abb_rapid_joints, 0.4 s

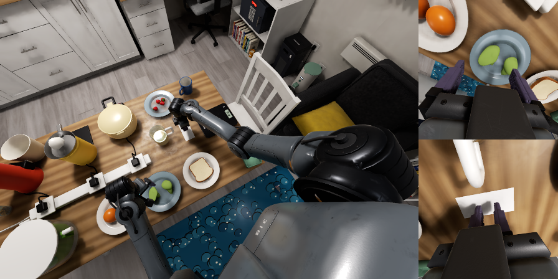R joints 28 5 0 51 -22 -78 -47, 568 -274 41, 0 0 -100, 91 -42 0, 24. L joints 7 -2 -18 94 0 -101 18, 450 110 129, 0 0 -100, 0 -100 0, 94. Torso joints 542. Base. Camera 195 -43 899, 23 -28 -93, -78 -63 0
T_ROB_R: MoveAbsJ [27.8,5.2,0.4,51.0,-21.5,-78.3,-46.7], vmax, fine, tool0;
T_ROB_R: g_MoveTo 24.3;
T_ROB_L: MoveAbsJ [6.5,-2.1,-18.3,93.7,0.1,-100.5,18.4], vmax, fine, tool0;
T_ROB_L: g_MoveTo 94.0;
Set_torso [541.9];
Set_base [0.0,0.0,0.0];

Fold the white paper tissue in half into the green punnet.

T_ROB_R: MoveAbsJ [27.6,5.3,0.2,50.6,-21.3,-77.5,-46.7], vmax, fine, tool0;
Set_base [-0.1,0.3,0.0];
